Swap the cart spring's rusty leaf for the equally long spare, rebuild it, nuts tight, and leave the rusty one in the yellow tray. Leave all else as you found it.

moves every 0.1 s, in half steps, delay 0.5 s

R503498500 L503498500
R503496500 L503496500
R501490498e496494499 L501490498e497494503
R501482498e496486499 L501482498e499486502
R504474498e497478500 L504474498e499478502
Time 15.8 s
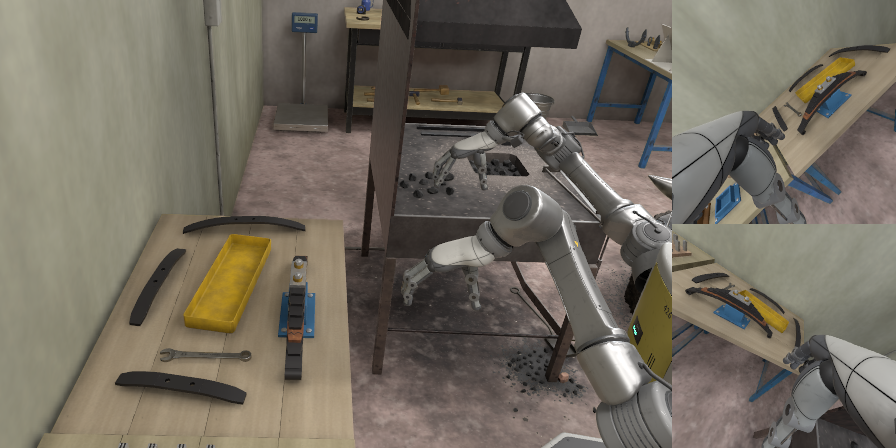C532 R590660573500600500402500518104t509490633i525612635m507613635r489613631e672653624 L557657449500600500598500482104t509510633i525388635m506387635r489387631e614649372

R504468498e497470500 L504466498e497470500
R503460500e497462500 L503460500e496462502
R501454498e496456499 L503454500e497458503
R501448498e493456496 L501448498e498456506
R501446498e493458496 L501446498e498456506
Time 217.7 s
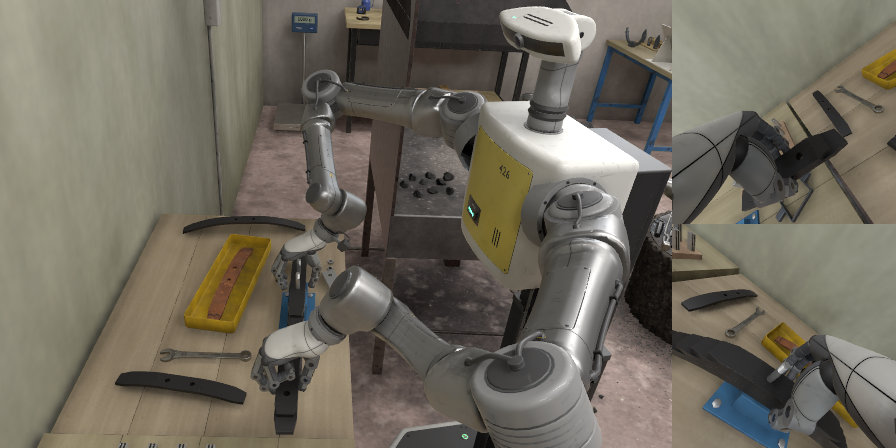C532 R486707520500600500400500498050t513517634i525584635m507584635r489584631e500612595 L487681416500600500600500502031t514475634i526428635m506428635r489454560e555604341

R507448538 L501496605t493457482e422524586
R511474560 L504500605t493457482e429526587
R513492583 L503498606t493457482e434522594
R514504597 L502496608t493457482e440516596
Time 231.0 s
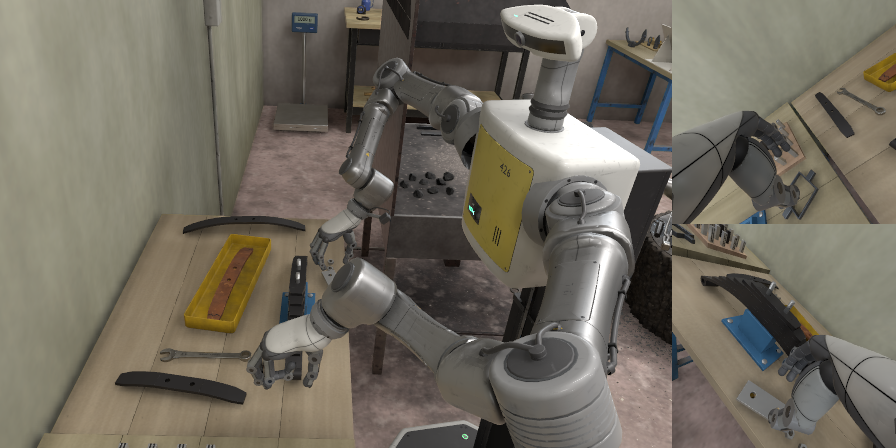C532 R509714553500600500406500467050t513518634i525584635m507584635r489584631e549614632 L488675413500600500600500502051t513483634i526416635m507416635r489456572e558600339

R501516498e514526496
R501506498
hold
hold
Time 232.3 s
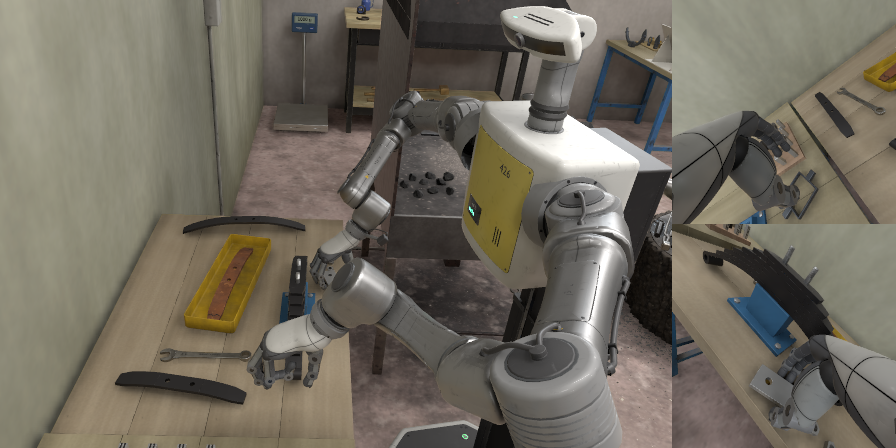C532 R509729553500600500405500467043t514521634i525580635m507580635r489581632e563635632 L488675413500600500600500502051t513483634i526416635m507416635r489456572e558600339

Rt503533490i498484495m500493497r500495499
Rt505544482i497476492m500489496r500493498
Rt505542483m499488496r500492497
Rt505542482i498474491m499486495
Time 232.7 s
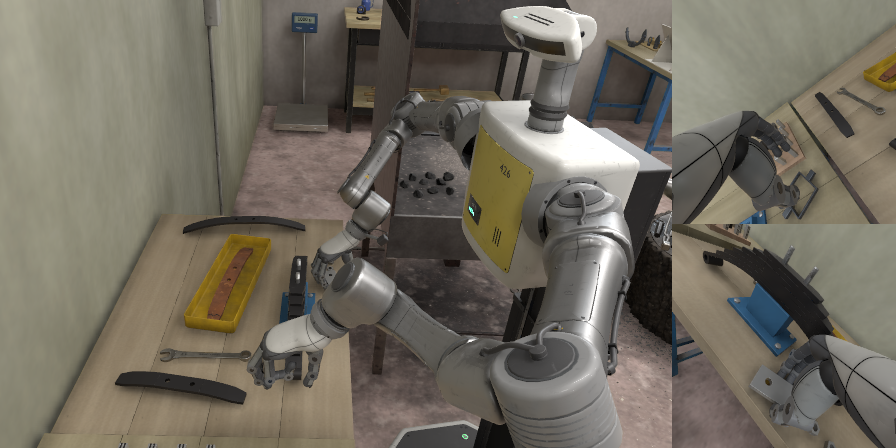C532 R509729553500600500405500467035t514523634i525575635m507575635r489575632e563635632 L488675413500600500600500502051t513483634i526416635m507416635r489456572e558600339

Rt505542482
Rt505542482r500493498
Rt505543482
Rt505543481
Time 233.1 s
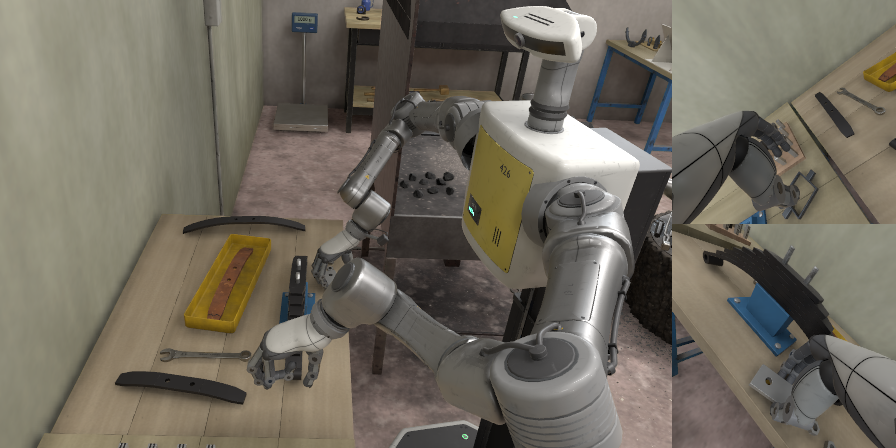C532 R509729553500600500405500467032t515526634i525574635m507574635r489573632e563635632 L488675413500600500600500502051t513483634i526416635m507416635r489456572e558600339

Rt505543481
R502500501t505543481
Rt505543481
Rt504543481
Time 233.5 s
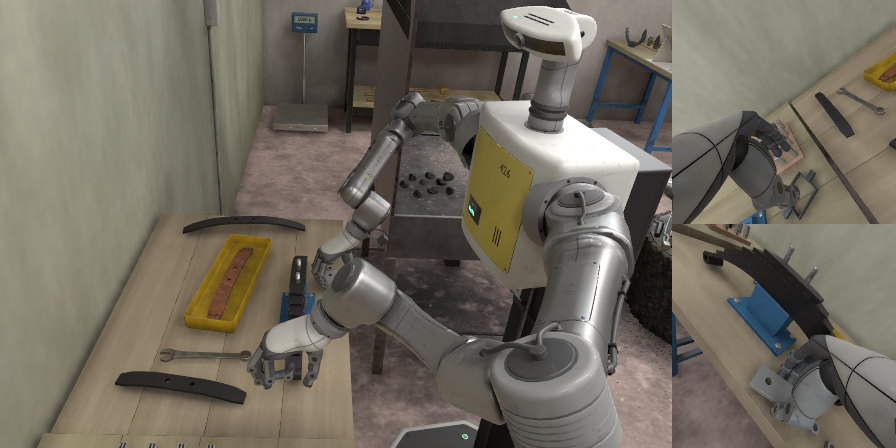C532 R509729553500600500405500467031t515526634i526573635m506573635r489573632e563635632 L488675413500600500600500502051t513483634i526416635m507416635r489456572e558600339

Rt504543482
Rt504543482
Rt504543482
Rt504543481
R503494500t504543481
R503486500t504543481
R501470498t504543481
R501448498t504543481
R500428494500502500500t504543481
R495416488500504500500t504543481
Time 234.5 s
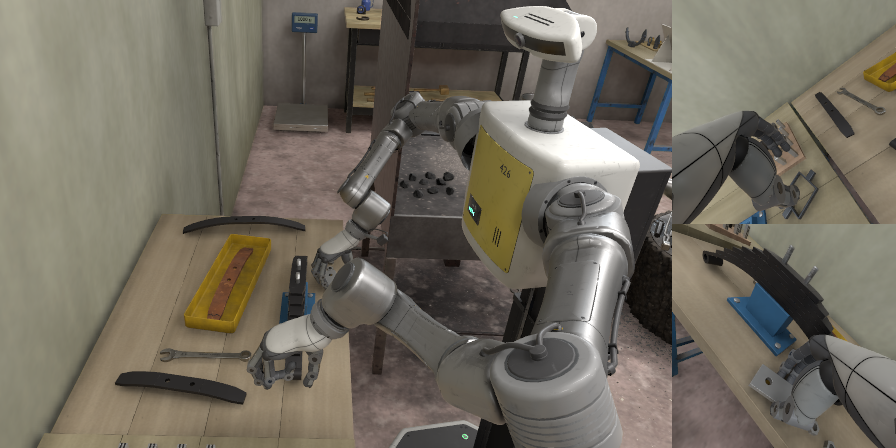C532 R509729553500600500405500467031t515526634i526573635m506573635r489573632e563635632 L488675413500600500600500502051t513483634i526416635m507416635r489456572e558600339

R486416474500506500500t504543481
R475420462500510500500t504543481
R467424450500514500500t504543481
R463428442500516500500t504543481
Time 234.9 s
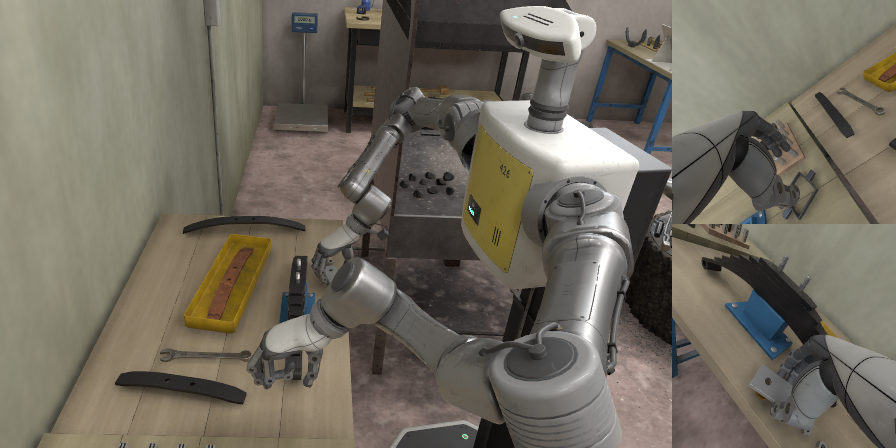C532 R509724554500600500405500467031t515526634i526573635m506573635r489573632e562630633 L488675413500600500600500502051t513483634i526416635m507416635r489456572e558600339

R460428436500516500500t504543481
R459430435500516500500t504543481
R459436435500516500500t504543481
R457448436502516501500t504543482m500487496
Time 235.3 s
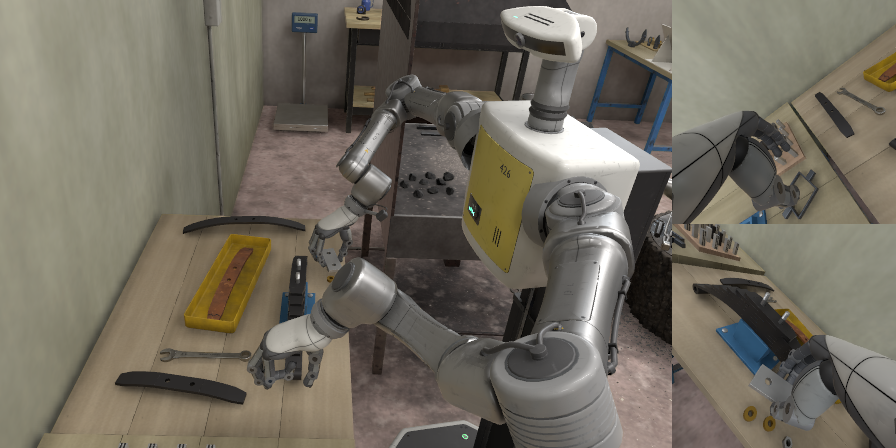C532 R506707549500600500404500472031t515526634i526573635m506573635r489573632e557623633 L488675413500600500600500502051t513483634i526416635m507416635r489456572e558600339

R462466440502516501500t504543482
R470488447500514500500t504543481
R478506462500510500500t504543481
R489518479500506500500t504543481
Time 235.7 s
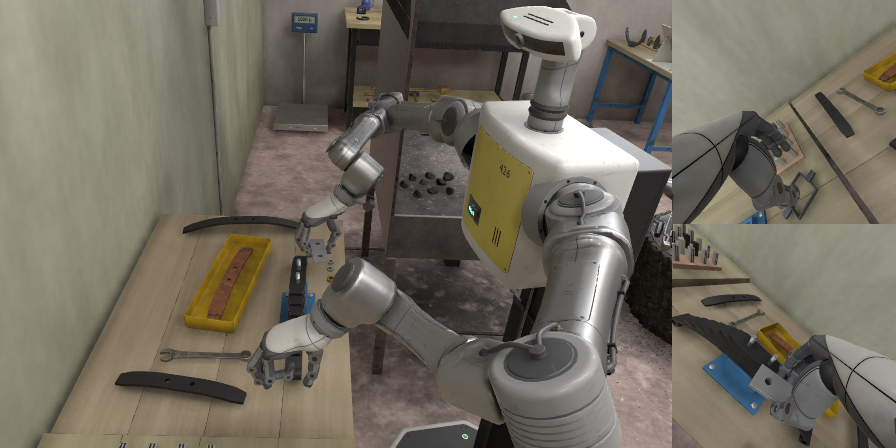C532 R497692536500600499401500484031t515526634i526573635m506573635r489573632e542634626 L488675413500600500600500502051t513483634i526416635m507416635r489456572e558600339

R497522492t504543481
R500518497t504543481
R500510500t504543481
R502504501t504543481
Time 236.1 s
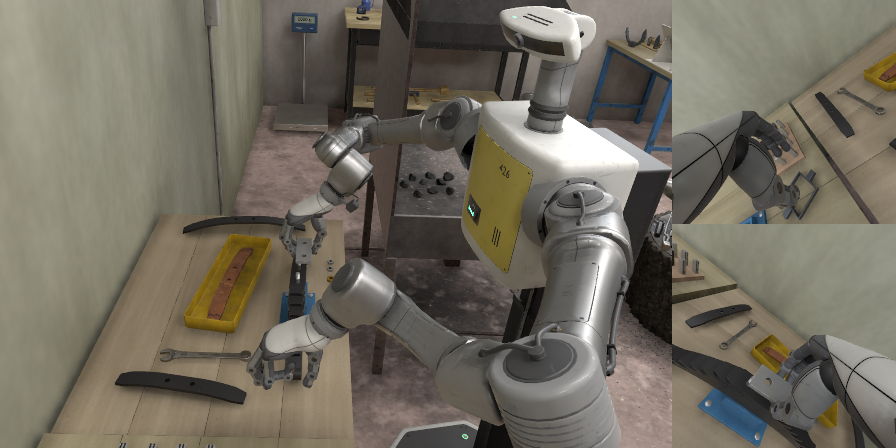C532 R488685523500600500400500496031t515526634i526573635m507573635r489573632e525645611 L488675413500600500600500502051t513483634i526416635m507416635r489456572e558600339

Rt504543481
Rt504543481
R503496500t504543481
Rt504543481
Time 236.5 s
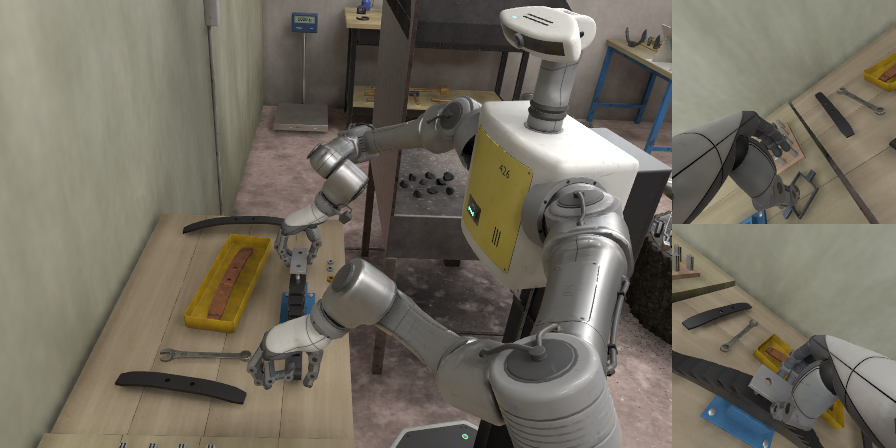C532 R486689520501600500400501499031t515526634i526573635m507573635r489573632e524650607 L488675413500600500600500502051t513483634i526416635m507416635r489456572e558600339

Rt504543481
Rt504543481
Rt504543481
R503500500t503543481
R500506500502496501500t503543481
R499510502t503543481e507508504
R502510501500498500500t503543481
R503506500t503543481
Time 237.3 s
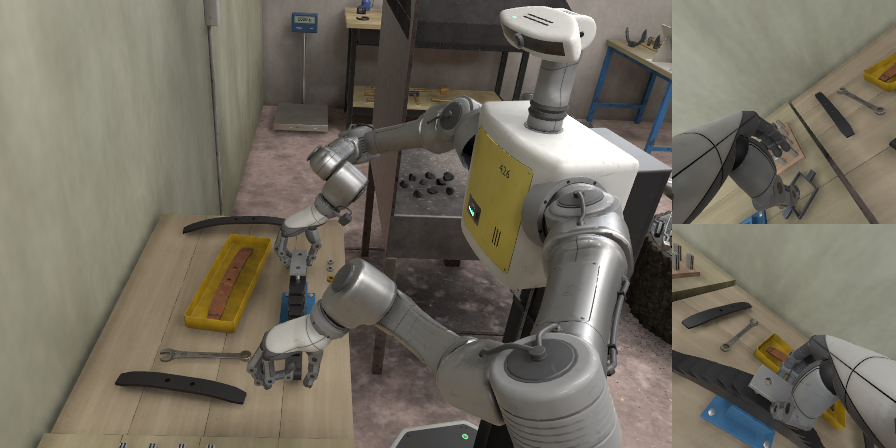C532 R486690520501600500400501499031t515526634i526573635m507573635r489573632e524650607 L488675413500600500600500502051t513483634i526416635m507416635r489456572e558600339

Rt503543481r501492498
Rt503543481i496475491
Rt503543481
Rt503543482
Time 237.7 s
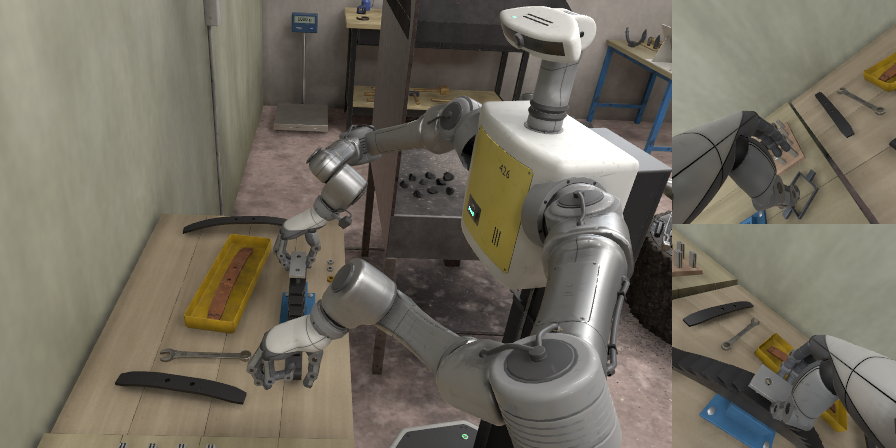C532 R486692520500600500400500497031t515526634i526573635m507573635r489573632e525650607 L488675413500600500600500502051t513483634i526416635m507416635r489456572e558600339

R502500501t503543482
R502508501t503543482
R502514501t503543481
R503516500t503543481
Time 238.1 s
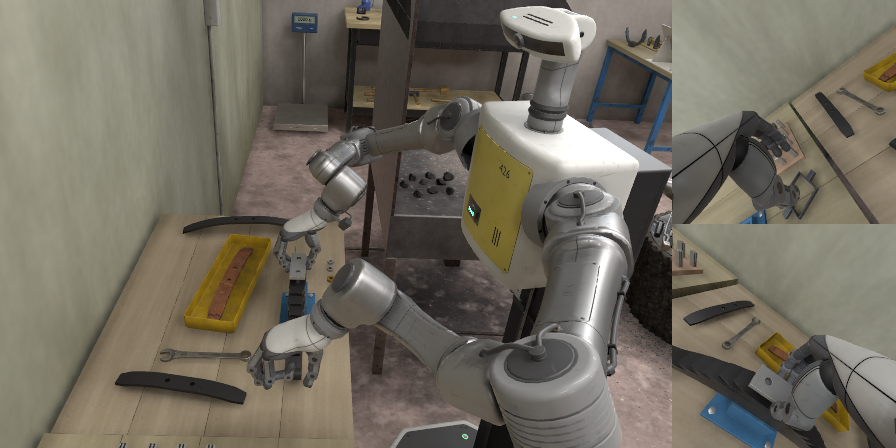C532 R486693520500600500400500497031t515526634i525573635m507574635r489573632e526651607 L488675413500600500600500502051t513483634i526416635m507416635r489456572e558600339

R503510500t503543481
Rt503543482
Rt503543482m500487495
Rt503542482
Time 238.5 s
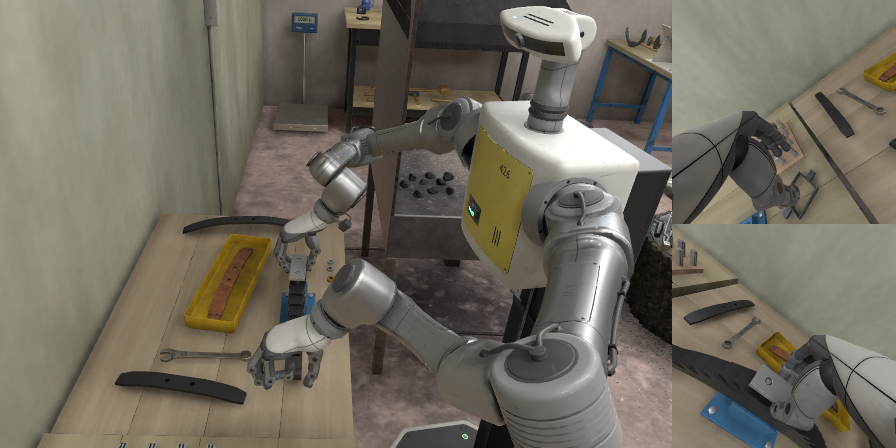C532 R486695520500600500400500497031t515526634i524573635m507573635r489573632e526652607 L488675413500600500600500502051t513483634i526416635m507416635r489456572e558600339

Rt503543482
R502498501t503543482m499487495
Rt503543482
R500496503t503543482
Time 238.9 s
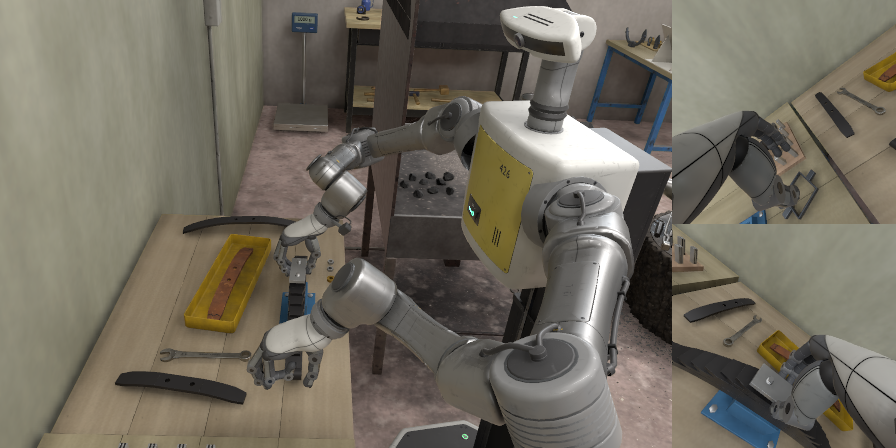C532 R486697520500600500400500497031t515526634i524574635m507574635r489573632e527652608 L488675413500600500600500502051t513483634i526416635m507416635r489456572e558600339

R499496502t503543482
R497496500t503543482
R498496499t503543482i498476492
R500496497t503543481
R503496497t503543481
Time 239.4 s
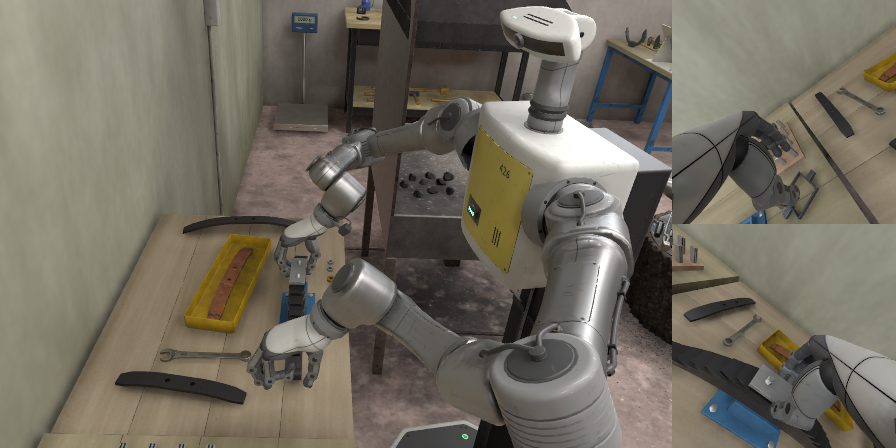C532 R486697520500600500400500497031t515526634i524574635m507573635r489573632e527653608 L488675413500600500600500502051t513483634i526416635m507416635r489456572e558600339

Rt502543481
R506496500t502543481
R506496502t502543481
R505498504t502542482i499475491r499492497
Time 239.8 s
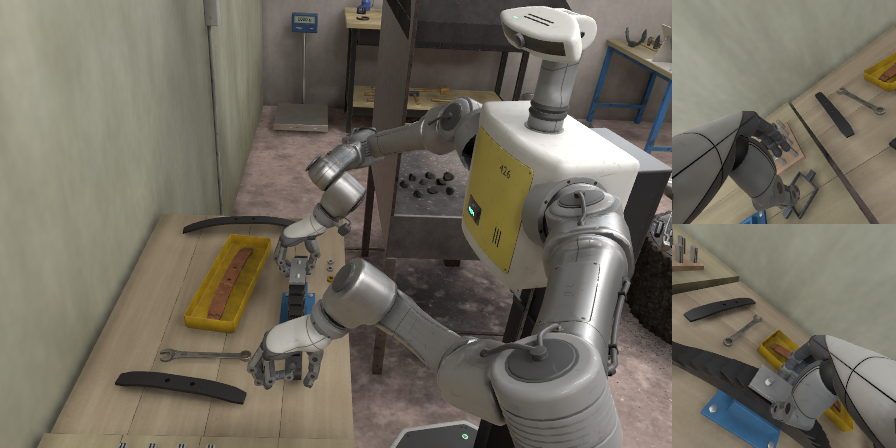C532 R486697520501600500400501496031t515526634i524573635m506573635r489573632e527653607 L488675413500600500600500502051t513483634i526416635m507416635r489456572e558600339

R503498503t502542482
R500496500t502542482
Rt502542482r500493498
Rt502543482
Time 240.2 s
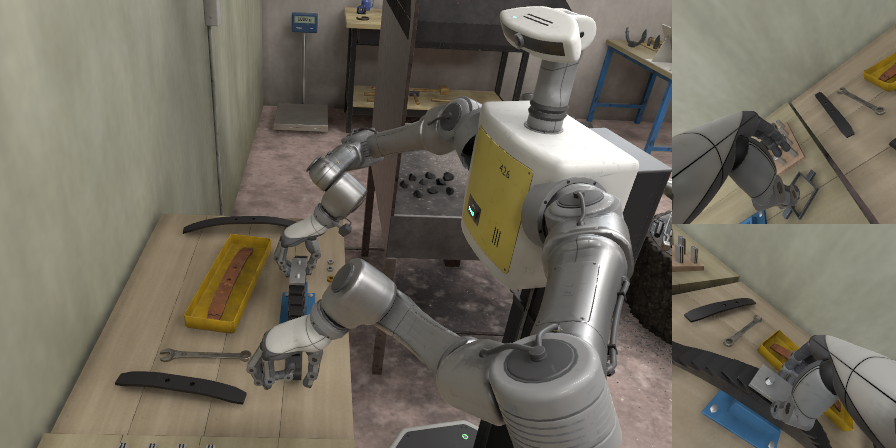C532 R486697520500600500400500497031t515526634i523574635m506574635r489573632e527653607 L488675413500600500600500502051t513483634i526416635m507416635r489456572e558600339

Rt502543482
Rt502543482
Rt502543481
R503500500t502543481
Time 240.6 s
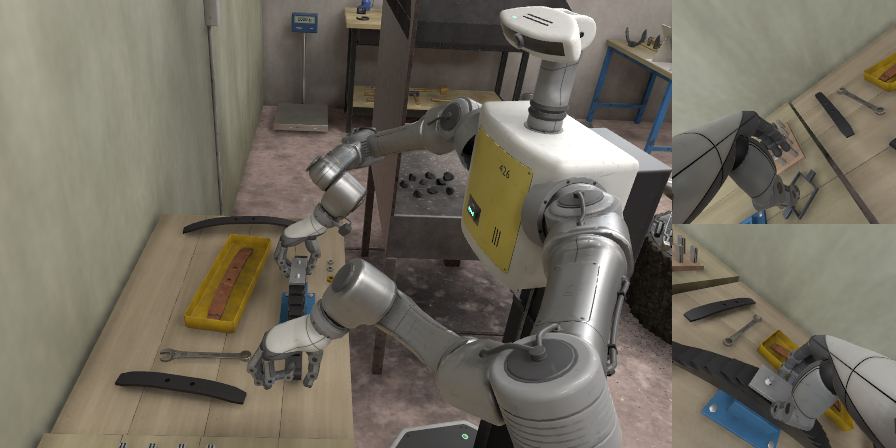C532 R486697520500600500400500497031t515526634i525573635m506573635r488573631e527652608 L488675413500600500600500502051t513483634i526416635m507416635r489456572e558600339

R503504500t502543482
R502506501t501543482
R502506501t501543482
R503504500t501543481
Rt501543481
Rt501543482
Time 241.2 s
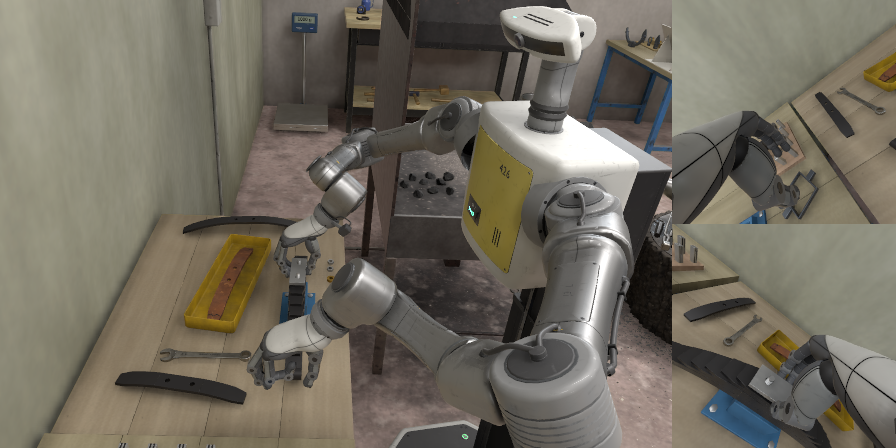C532 R486697520500600500400500497031t515526634i525574635m506573635r488573631e527653607 L488675413500600500600500502051t513483634i526416635m507416635r489456572e558600339

Rt501543482
Rt501543482
R502500501t500523494i499487497m500493498r500496499
Rt500500499i500499500m500499500r500499500
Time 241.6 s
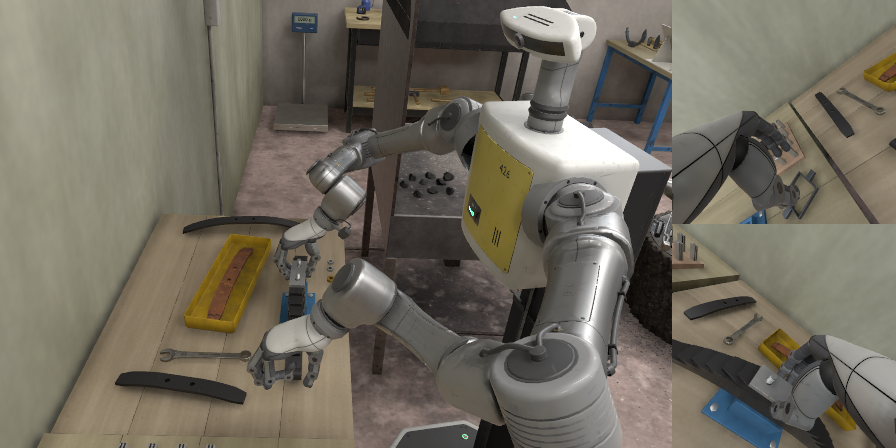C532 R486699520500600500400500497031t515526634i525573635m506573635r488573631e528653608 L488675413500600500600500502051t513483634i526416635m507416635r489456572e558600339

Rt500499500i500501500m500501500r500501500
hold
Rt500501500i500501500m500502500r500502500
Rt500501500i500502500
Rt500497500i500505500m500505500r500505500
Rt499493500i500509500m500508500r500508500
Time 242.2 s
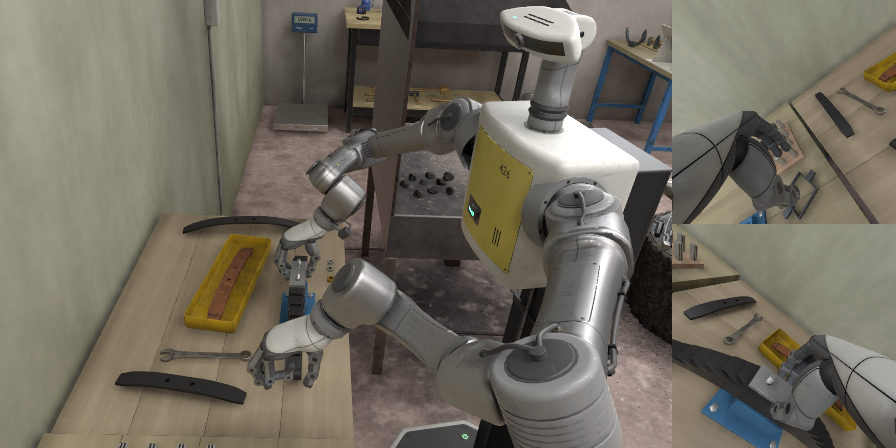C532 R486699520500600500400500497033t514525634i525574636m507574635r488573632e528653608 L488675413500600500600500502051t513483634i526416635m507416635r489456572e558600339

Rt499493500i500508500m500508500r500509500
Rt499496500i500504500
Rm500501500
Rt500501500
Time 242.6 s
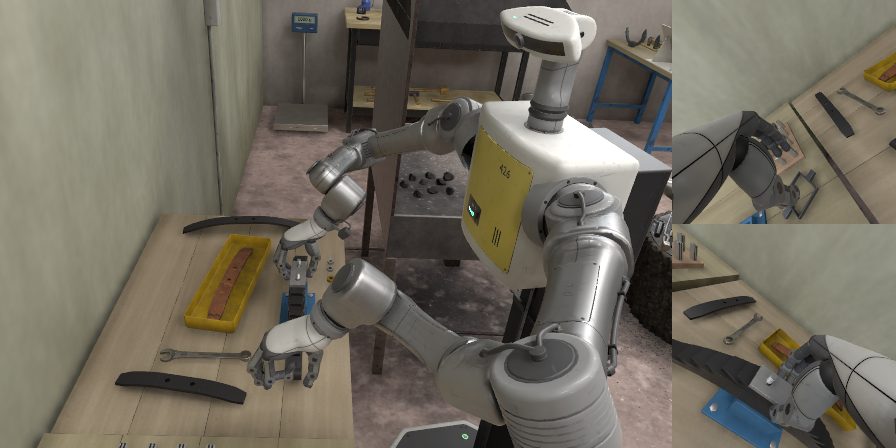C532 R486699520500600500400500497036t514523634i525575636m507576636r488575632e528653608 L488675413500600500600500502051t513483634i526416635m507416635r489456572e558600339

hold
hold
hold
hold
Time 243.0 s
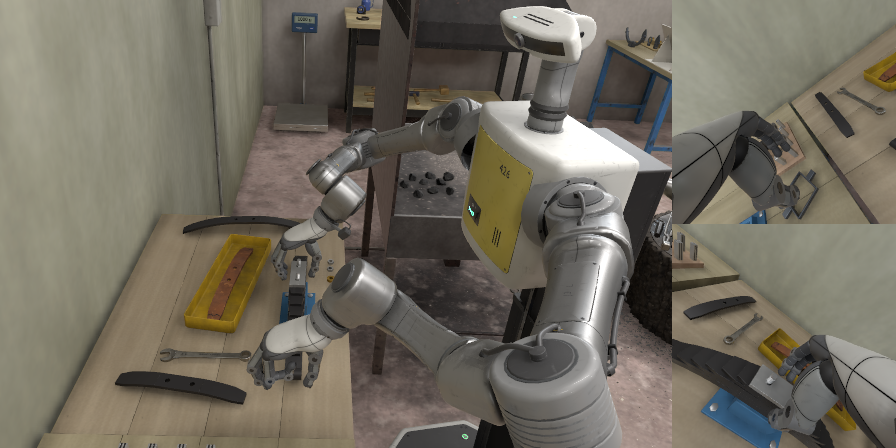C532 R486699520500600500400500497051t513517634i525584636m507584636r488584632e528653608 L488675413500600500600500502051t513483634i526416635m507416635r489456572e558600339

R503494500
R503488500
R502478501
R502466501
R503458500500502500500e486490495
R503454500e484490494
R503460500500502500500
R503472500
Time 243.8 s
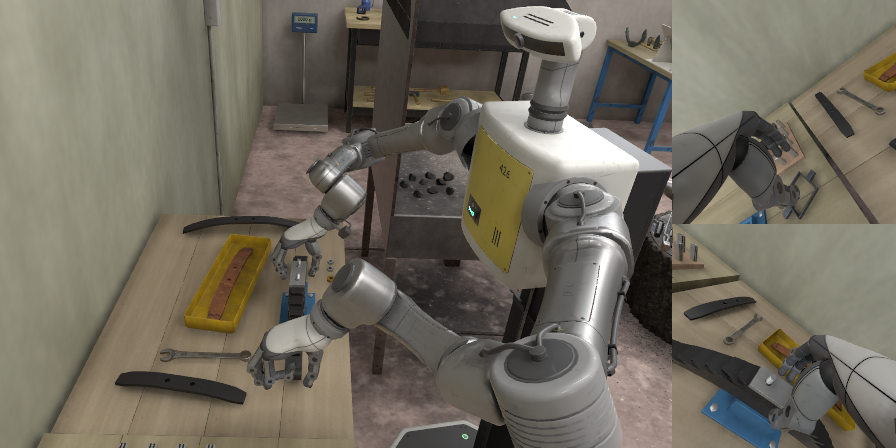C532 R486698520500600500400500497050t513518634i525584636m507584636r488585632e527653608 L488675413500600500600500502051t513483634i526416635m507416635r489456572e558600339

R502486501
R502494501
hold
hold
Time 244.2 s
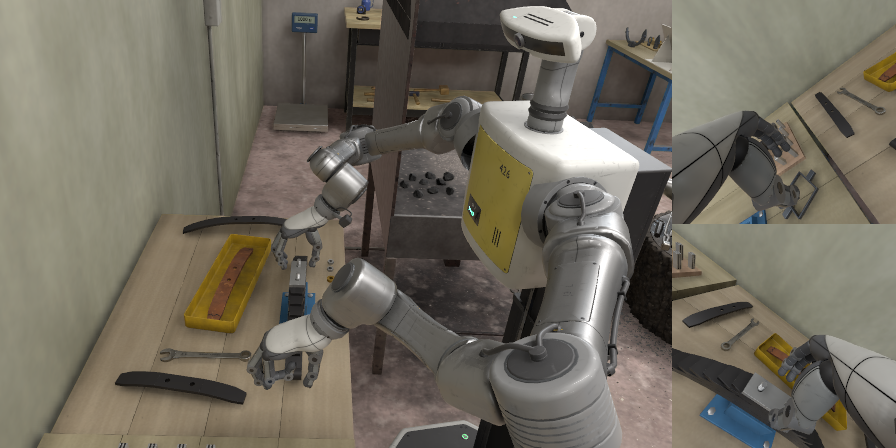C532 R486690520500600500400500498050t513518634i525584636m507584636r488585632e525650607 L488675413500600500600500502051t513483634i526416635m507416635r489456572e558600339

hold
Rt500497501i499504501m499495498r500498499
Rt498489502i496514502m499478486r500484494
R503498500t497480500i495521500m499470469r500464474
